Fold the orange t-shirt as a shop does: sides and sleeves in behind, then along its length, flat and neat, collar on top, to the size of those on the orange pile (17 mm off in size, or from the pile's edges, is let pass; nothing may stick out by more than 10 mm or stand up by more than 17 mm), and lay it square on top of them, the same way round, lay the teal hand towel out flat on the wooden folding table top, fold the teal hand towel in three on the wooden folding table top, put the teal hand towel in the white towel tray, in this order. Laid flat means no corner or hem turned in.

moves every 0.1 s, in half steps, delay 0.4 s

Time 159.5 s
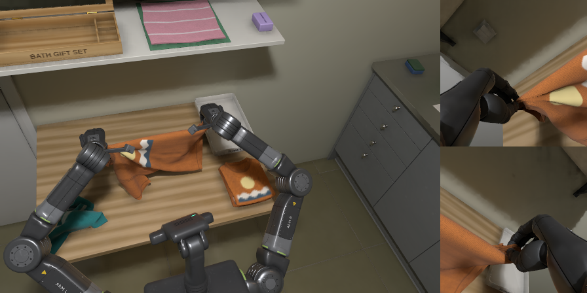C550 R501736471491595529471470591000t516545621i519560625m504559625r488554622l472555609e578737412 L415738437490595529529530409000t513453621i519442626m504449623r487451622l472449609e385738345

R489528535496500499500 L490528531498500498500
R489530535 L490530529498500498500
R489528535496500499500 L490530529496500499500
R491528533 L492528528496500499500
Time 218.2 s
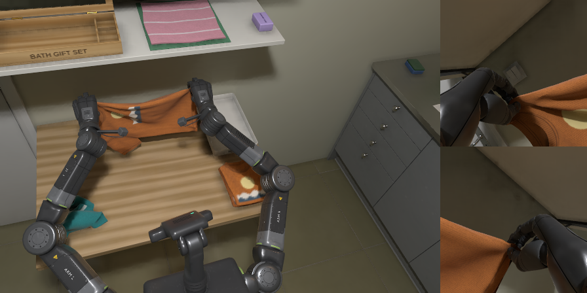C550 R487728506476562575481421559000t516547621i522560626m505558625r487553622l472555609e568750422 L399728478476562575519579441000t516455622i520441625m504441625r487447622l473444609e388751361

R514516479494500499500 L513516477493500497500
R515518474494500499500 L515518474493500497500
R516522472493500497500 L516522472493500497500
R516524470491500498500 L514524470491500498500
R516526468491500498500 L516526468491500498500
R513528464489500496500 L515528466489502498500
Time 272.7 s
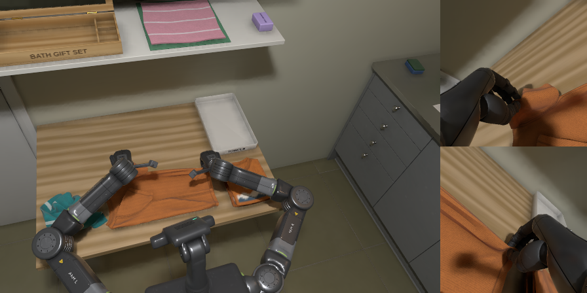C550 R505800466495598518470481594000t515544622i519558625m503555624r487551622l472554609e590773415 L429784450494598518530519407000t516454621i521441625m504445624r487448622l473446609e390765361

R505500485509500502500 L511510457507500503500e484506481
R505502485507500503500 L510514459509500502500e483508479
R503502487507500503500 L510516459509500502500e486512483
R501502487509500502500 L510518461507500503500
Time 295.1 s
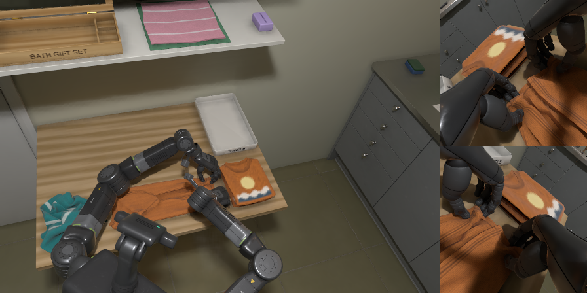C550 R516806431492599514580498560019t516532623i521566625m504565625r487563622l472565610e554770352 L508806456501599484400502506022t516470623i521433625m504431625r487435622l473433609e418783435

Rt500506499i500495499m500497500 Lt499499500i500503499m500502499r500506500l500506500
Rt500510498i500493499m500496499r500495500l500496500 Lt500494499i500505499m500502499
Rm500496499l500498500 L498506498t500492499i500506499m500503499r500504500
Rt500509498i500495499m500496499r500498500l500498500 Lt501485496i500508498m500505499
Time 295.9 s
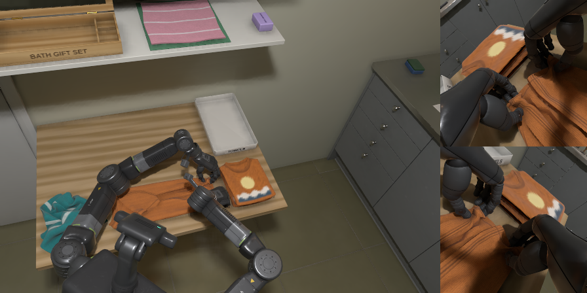C550 R515806430492599514580498560010t517538622i521561624m504565624r488562622l472564609e554770352 L508806456501599484400502506015t516466623i521438624m504434625r487437622l472435609e418783435

Rt499496502i500500501 L500506498t500497499i500505499m500502500r500503500
R500506498r500498500l501498500 Lt500501501i500503500m500501501l500502500
Rt499495501 Lt499503501i500502500m500500501
Rm500500501r500498500 Lt499504502i500501500r500501500l500501500
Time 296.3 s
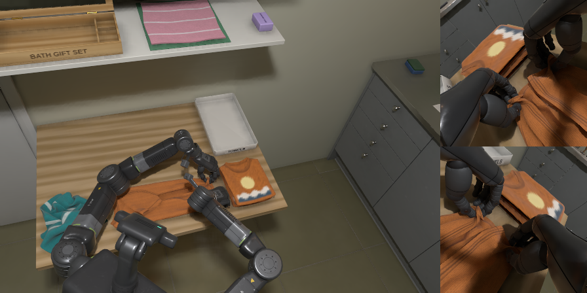C550 R516806431492599514580498560004t517541621i521559624m504562624r488560622l472561609e554770352 L508806456501599484400502506003t516458621i520440624m504439624r487440622l472438609e418784435

Rt499495502l500499500 Lr500501500l500501500
Ri500501500r500501500l500501500 L498508498t499504502r501500500
Rt498495502i500500501m500500501r500504500l500504500 Lt499506503i500500501m500500501r500497500l500497500
Rt499499500i500498499r500499500l499500500 L498508498t499503501i500501500r500501500l500500499
Rt499505498i499494498m500498499l500498500 Lt500496499i500505498m500502499l500502500
Rt500508497i499493498m500497499l500496500 L498508498t500493498i500507498m500504499r500503500
Rt500509497 Lt500494498
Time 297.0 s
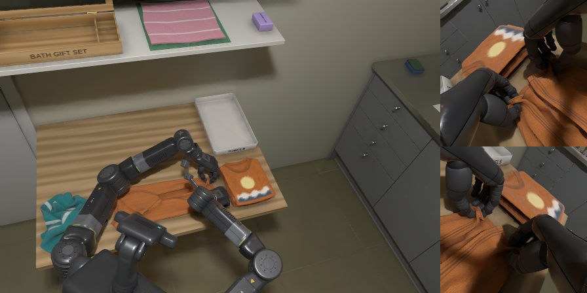C550 R516806431492599514580498560007t517539623i521560625m504561625r488557622l473559609e554770352 L508806456501599485400502506006t516460622i521439625m504439625r488443622l472441609e418784435

R500504498t501516494i500491497m501495499l500499500 Lt501488495i500510497m501505498
Rt502520491i500488495m501494498 L500506498t501483493i499513496m501506498l500501500
Rt502522490i499486495m500493498r500499500 Lt502478489i499515494m501507497
Rt502522489i499485494l500499500 Lt502477489i499516494m500507497
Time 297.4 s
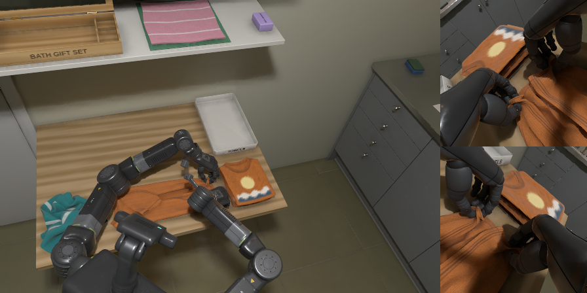C550 R516806431492599514580498560004t517540622i521557624m504560624r488556622l472558609e554770352 L508806456501599484400502506004t516459622i521440625m504440625r488444622l472442609e418784435

Rt502522489m500493497r500498500 Lm500507497r500501500
R499506496t502523489i499484493m501492497r500498500l500498500
Lt502477488m501508497r500501500l500501500
Li499517493r500501500
R500506498r500499500 L500508498
Ri500483493
hold
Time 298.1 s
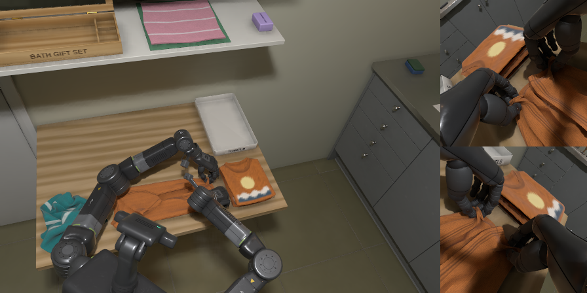C550 R516806431492599514580498560000t517543622i521558625m504558624r488554622l472556609e554770352 L508806456501599484400502506002t516458622i521440625m504441624r488445622l472443609e418784435

Lt502477489
hold
R500502498 L498502498
R499492496498502498500 L496492501500498500500m500508497
R498478492499504496500 L494480501502496498500t502476488
R496464491499506496500m500492497 L492466502503494495500
R492456491501504494500t501518492i498486495m500494498 L490456500503494493500r500501500
R490452492500504492500t500510496i498490497m500496499 L488452501503494493500
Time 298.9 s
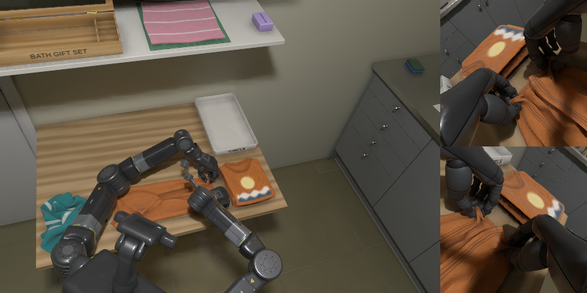C550 R516806430492599514580498560000t517543622i522558625m504558624r488553621l472555609e554770352 L508806456501599484400502506001t516457622i520440625m505442625r488446622l472444609e418784435

R488452492500504492500t499508497i499491497m500497499l500499500e483454506 L484452499502496491500
R484450491502504491500r500499500e482440502 L481450498504496491500
R479446490502504491500e478432501 L476448495504496491500
R475448489502502489500e472434502 L476448493504496491500
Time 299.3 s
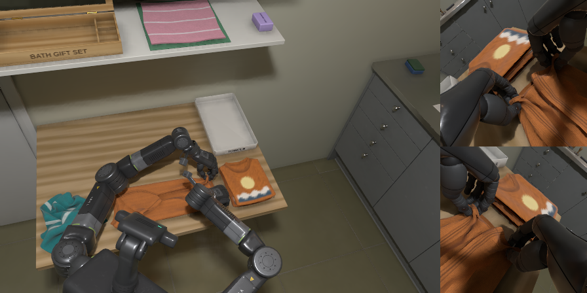C550 R515801429495599514582496557000t517543622i522558625m504557625r488553622l472555609e552766353 L507801457504599486400504503001t516457622i520440625m504443625r488446622l472444609e416782436

R477448491502502491500e471434498 L474448493502496491500
R473450489502500491500e469434497 L472450494502498491500
R473454489503500493500e466438495 L470456492503498493500l501501500
R472454492503498493500e468446495 L472456492503498493500
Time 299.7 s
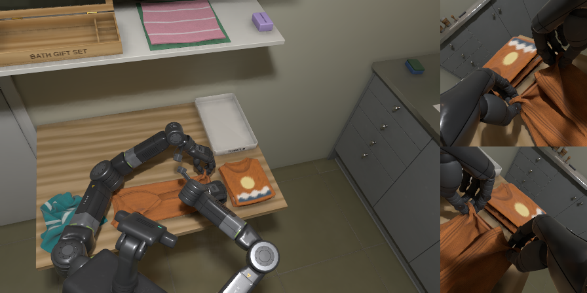C550 R512791428502599515583490555000t517542623i521557625m504557625r488552622l472554609e549755354 L504791457510599488400510500001t516457622i520440625m504443625r488447622l472444609e411780437

R471458490501498494500e471456496 L469458490501498494500
R471462490501498494500e467458497 L471464490501500494500
R474466491e468456493 L471466490501500496500
R476470493503500495500e476470495 L475472489501500496500
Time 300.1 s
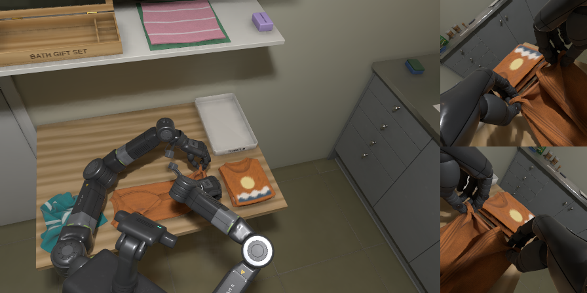C550 R508782427508598516582485554000t517542623i521557625m504557625r488552622l472554609e543742353 L498782456516598490401516498001t516457622i520440625m504442625r488447622l472444609e405778437

R482478492e480484502 L481478490
R489488494 L490488494
Li500518493
R502498498500498500500
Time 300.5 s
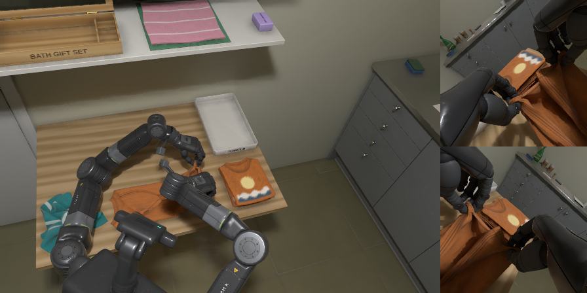C550 R502775425511598517581481555000t517542623i521557625m504557625r488552622l472554609e537733351 L493775455520598491402520498001t516457622i520440625m504442625r488447622l473445609e400776437

hold
hold
L501498496502498500500
L502498498
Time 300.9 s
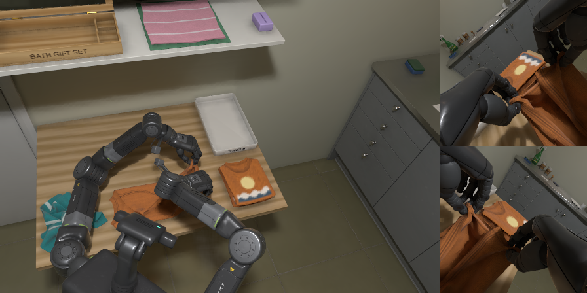C550 R500772425513597518581479555000t517542623i521557625m504557625r488552622l472554609e534730351 L490772454521597492402521498001t516457622i521440625m504442625r488447622l473445609e398776437

hold
R502498498 L500498498
hold
hold
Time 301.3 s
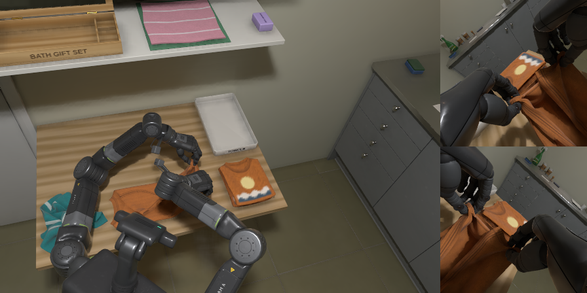C550 R500772425513597518580479556000t517542623i521557625m504557625r488552622l472554609e534730351 L490772454521597492402521498001t517457622i522440626m504442625r488447622l473445609e398776437

R502498498
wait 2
B496504500
B487511500
B475520500
B466528500
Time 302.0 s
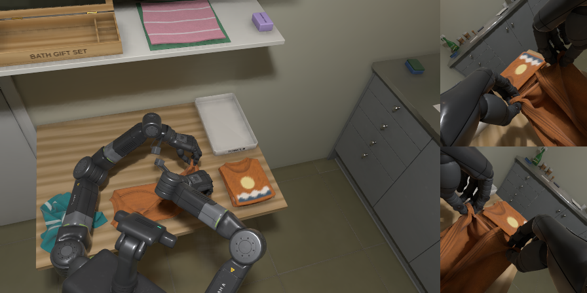C550 R500772425513597518580479556000t517542623i521557625m504557625r488552622l472554609e534730351 L490772454521597492402521497001t517457622i522440626m504442625r488447622l473445609e398776437

B458535501
B453539501
B451540501
B453539500
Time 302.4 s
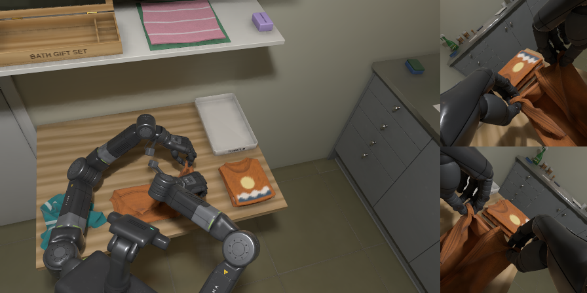C550 R492772422512598518581479556000t517542623i521557625m504557625r488552622l472554609e528730349 L483773451521598492402521497001t517457622i522440626m504442625r488447622l473445609e391776435

B457536500
B464530500
B474522500
B485513500
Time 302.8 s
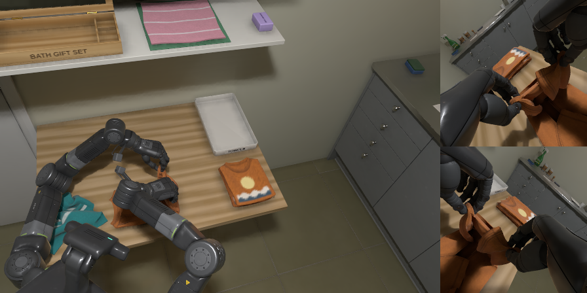C550 R470772415513597518580479556000t517542623i521557625m504557625r488552622l472554609e505730342 L460772444521597493402521497001t517457622i522440626m504442625r488447622l473445609e368776428

hold
hold
hold
hold
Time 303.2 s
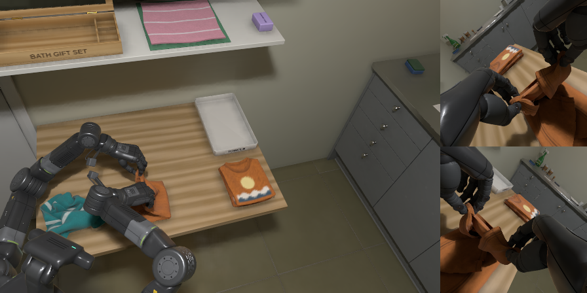C550 R449772409513597518580479556000t517542623i521557625m504557625r488552622l472554609e486731335 L440772438522597493402522497001t517457622i522440626m504442625r488447622l473445609e349776421

hold
hold
hold
hold
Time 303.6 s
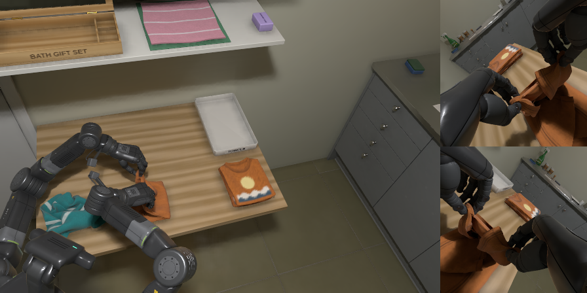C550 R450772409512598518581479556000t517542623i521557625m504557625r488552622l472554609e484731335 L440773438521597492402521497001t517457622i522440626m504442625r488447622l473445609e348776421

R495502495502502500500 L495502495500498498500t502478490i498517494
R488508492502502498500t499495502i500499500m500501500r500504500l500504500 L487508495t498504502i499502500m500500501r500498500l500498500
R481514490503504495500t499499500i500497499m500499500r500501500l501500500 L480514494501496496500t499500501i498504499m500501500r500499500l500499500
R479518490503504495500t500506498i499494498m500498499r500499500l500499500e481492506 L480518494501496496500t500493498i498507498m500503499r500501500l500501500
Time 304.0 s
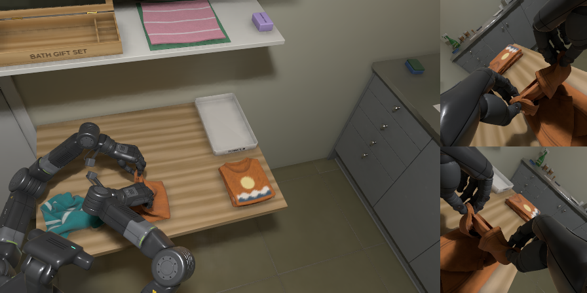C550 R449772409513597518580479556000t517542623i521557625m504557625r488552622l472554609e484730335 L439772438521597492402521497001t517457622i522440626m504442625r488447622l473445609e347776421

R479522488503506495500t501518493i499490496m500495498 L480522492501496494500t501489496i499508497m500504498
R479524488503506495500t503526488i499485494m501492497 L478524493501496494500t501487495i500509497m500505498
R477528489503506495500t503526487 L478526493501496494500t503478490i499514495m500507497
R479528488503506495500t503526487i499484493e472498514 L476528495501494494500t503473486i499517493m500508496
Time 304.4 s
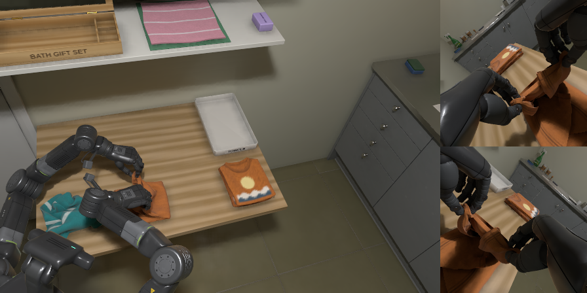C550 R447774408514597519581477554003t516539624i521557625m504557625r488554621l472556609e482730336 L438774437523597493403523496004t516460624i521440626m504442626r488446622l473444609e344778421

R479532488503506495500 L478530493501496494500t503473486
R479532488505504495500m500493496r500499500l500499500e478510519 L478530493501496494500
R479534488505502495500t503526487m500492496e483522524 L478532494499498494500
R481534490505502495500e481522525 L479534496499496494500
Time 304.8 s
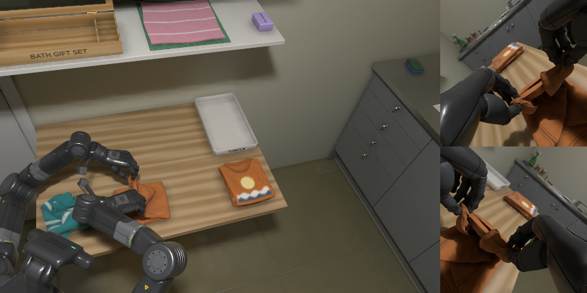C550 R443779406519596521582473550000t516543623i522556625m505556625r488552621l472554609e478730338 L433780436528596494404527492001t515458623i521441626m504443625r488448622l473446609e337783420

R482534492505504493500e478520523 L481536496498498492500
R484534491i497483493e483530526 L484534493500498492500
R486534491503502495500e490540529 L486534493501498494500
R489532494503500495500e495536524 L489530494501498496500
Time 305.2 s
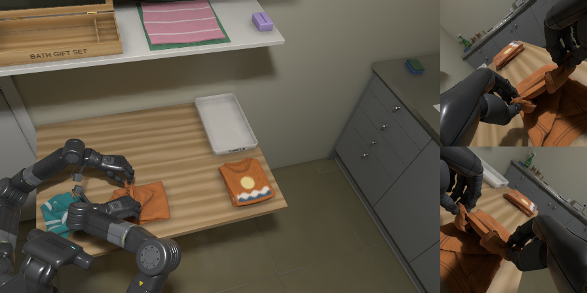C550 R439785405522595523583469547000t516543623i523556625m505555625r488551622l472553609e473731341 L429785436531595495405531490001t515458623i521441626m504443625r488448622l473446609e329788417

R489530494 L490528494501500496500
R490530494501500496500 L490528494
R493522495e493522514 L493522495502500498500
R495518495502500498500e497528515 L495518495502500498500
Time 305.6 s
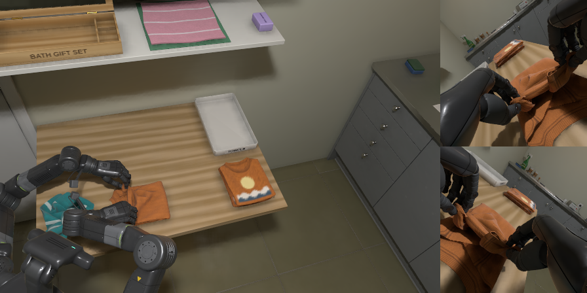C550 R436793404527593525582465545000t516543623i523556625m505555625r488551621l472553609e471736346 L426793435536593496407536488001t515458623i521441626m504443625r488448622l473446609e321792414

R497512497e498520511 L497512497
Re499508504
hold
hold
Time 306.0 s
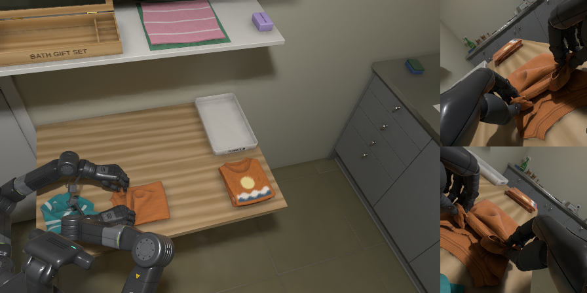C550 R434798403529592526581462545000t516544623i523556625m505555625r488551621l472553609e469740349 L424798435538592496408538488001t515457623i521441626m504443625r488448622l473446609e317795412

hold
hold
hold
L501496496
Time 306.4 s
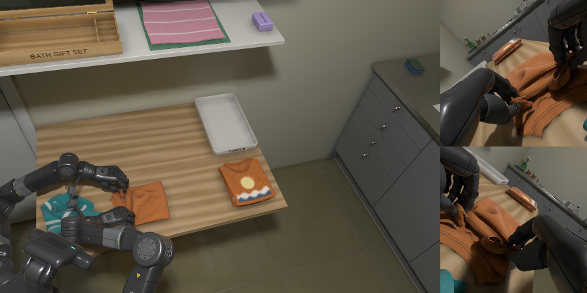C550 R434800403529592526581462545000t516544623i523556625m505555625r488551621l472553609e469743350 L424800434539592496408538489001t515457623i521441626m504443625r488448622l473446609e316795411

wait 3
R501498496t502523489i497485494m500493497 Lt503476489i499516494
R501500496498500502500t501511495i497491496m500497498r500503500l500503500 L500498498498500502500t502488495i499511496m501504498r500497500l499497500
R499500496499500504500t499498500i498498499m500501500r500506500l500506500 L500500498499500504500t500502500i499504499m501500500r500495500l500495500
R499500496499500506500t499492502i499502500m500503501r500507500 L500500498497500507500t500507501i500501499m500498500r500493500l500494500
R499500496499502506500t500491502i500503500m500503501r500506500l500506500 L498500498497500507500t500508501m500498500l500495500
R499500496497502507500t500492501i500503500m500503500r500504500 L498500498497500507500t500507501i500499500m500497500r500496500l500496500
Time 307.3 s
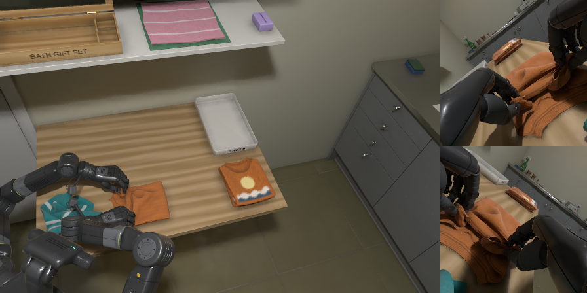C550 R434800403529592526581462545000t516543623i523556626m504555625r488551621l472553609e469743350 L424800434539592496408538489001t515458623i521441626m504443625r488448622l473446609e316795411

R497500497497500507500i500503500m500503500r500503500l501504500 L496500499497500507500i500498500
R497500495497500507500t500499500 L495500497498500509500t500503500i500496500m500497500r500497500l500497500
R495498495498500511500t500499500i500502500m500502500r500503500l500503500 L495498495498500511500t500501500i500497500
R495498495497500513500t500498500i500502500m500502500r500503500l500503500 L495498495497500513500t500502500i500497500m500497500r500497500l500497500
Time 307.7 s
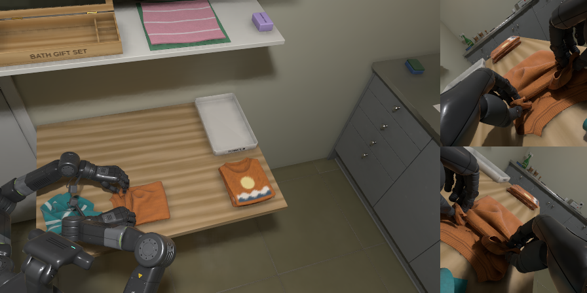C550 R433800403526593525582465545007t515536624i521558625m504558625r488558621l472559609e470743350 L423800434535593495407535488008t515464624i521442625m504441625r488441622l473440609e317795412

R493498495495500515500i500503500m500503500r500503500l500503500 L493498495497500515500
R493498495495500515500 L493498495495500515500t500502500i500497500m500497500r500497500l500497500
R490498494495500515500t500498500i500503500m500502500r500502500l500502500 L491496496495500515500t500502500
R490498494495500515500t500498500m500502500r500502500l500502500 L490496494495500515500t500502500m500498500r500498500l500498500
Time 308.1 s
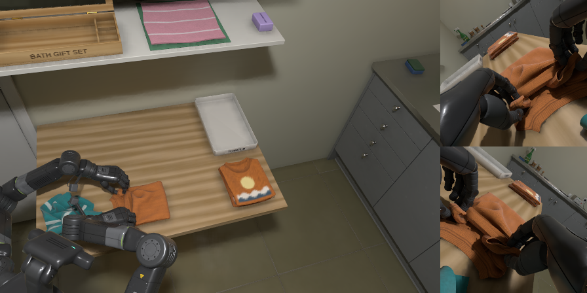C550 R433801402521595523584470545014t515532625i521561625m504561625r488561621l473563609e471744350 L422801434530595493405529488016t515469624i521438625m504438625r488438622l472436609e318794412

R489496494495500515500t500498500i500502500r500502500l500502500 L488494492495500515500
R488494492495500515500t500498500m500502500r500502500l500502500 L488494492495500515500t500502500i500498500m500499500r500499500l500498500
R489490494497500515500i500501500r500502500 L489490494497500515500r500499500
R490488494497500513500t501498500i500502500m500502500r500502500l500502500e509490492 L491488496497500513500t500502500i500498500m500498500r500498500l500498500
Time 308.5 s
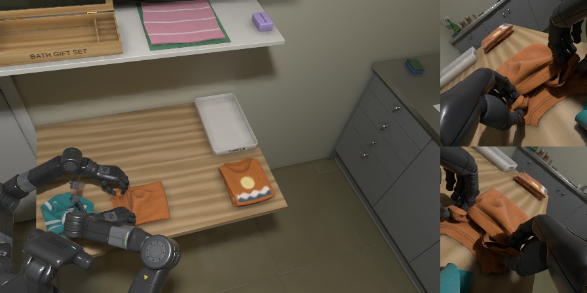C550 R431801402512597520587480546019t515530625i521564625m504564625r488564621l473566609e474745349 L420801434521597490403519487021t515471624i521435625m504435625r488435622l472433609e321792414

R495484495498500511500e504478489 L495482495498500511500
R497476497497500507500t500498500i500502500m500502500r500502500l500502500e500474490 L497476497497500507500t500502500i500499500m500498500r500498500l500498500
R499470496499500504500t500498500e501478487 L499470496499500504500l500499500
R500464498499500504500i500501500e499472486 L500466498499500504500i500499500m500499500r500499500l500499500e514482507
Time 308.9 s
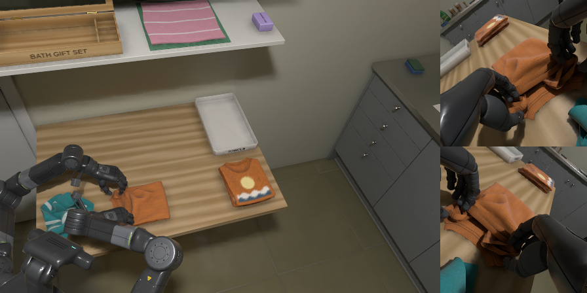C550 R428800401502599517588491546024t514528625i521566625m504566625r487567621l473569609e476747349 L418800433511599487401509486024t515473624i521433625m504434625r488433622l472431609e323789415

R502466498l500501500e497476488 L502466498
R504462499t500499500i500501500m500501500r500501500e497476488 L504462499500500502500t501501500i500499500m500499500r500499500l500499500
R508468498e497474486 L508466498
R513466501t500499500l500501500e500466480 L513466501i500499500
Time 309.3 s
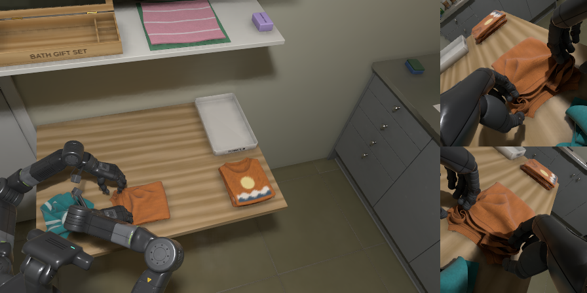C550 R427796400496599515589496546028t515526625i521568625m504568625r487569621l472571609e476742347 L417796432506599485401504486028t514475624i521432625m504432625r487431622l472429609e325786416

R517468502e502472481 L517468502
R517470502e507482484 L517470502
R517472502 L517472502
R517476502 L517474502
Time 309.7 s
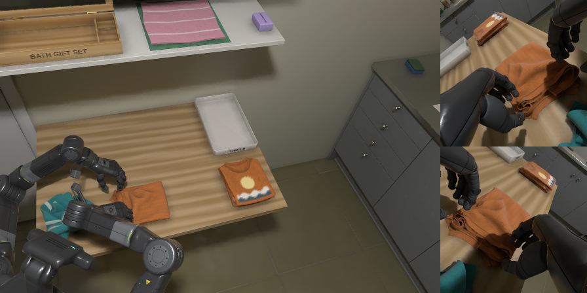C550 R427790401495599515589497546030t515525625i521569625m504569625r487570621l472572609e476737344 L417790433504599485401502486030t515475624i521431625m504431625r487430622l472428609e328783418

R510482500
hold
hold
R500498498 L500496498
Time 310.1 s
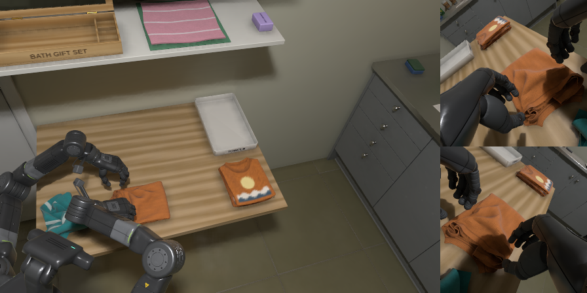C550 R430785402495599515589498546030t515524625i521569625m504570625r487570621l472572609e477732341 L420785434504599485401502486030t515476624i521430625m504430625r487430622l472428609e333780419

hold
R511498502498498500500 L505500497500502500500
R526500507498496500500 L516506497502504502500
R541504512498494500500 L524512497502508502500
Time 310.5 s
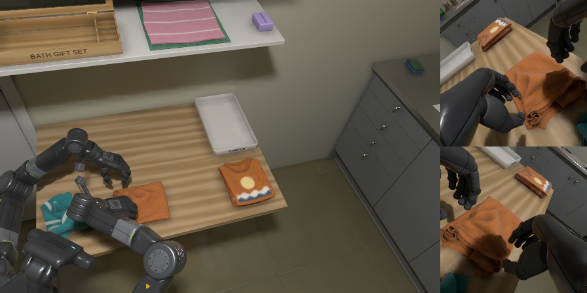C550 R432783402495599515589497546031t515524625i521569625m504570625r487570621l472572609e478732340 L421783434504599485401502486030t515476624i521430625m504430625r487430622l472428609e335779419

R552510515498492500500 L532516497504510501500
R555518517496488501500 L532522497504512501500
R553524517496488499500 L530526496505512503500
R546528515496488499500 L525530494505512503500
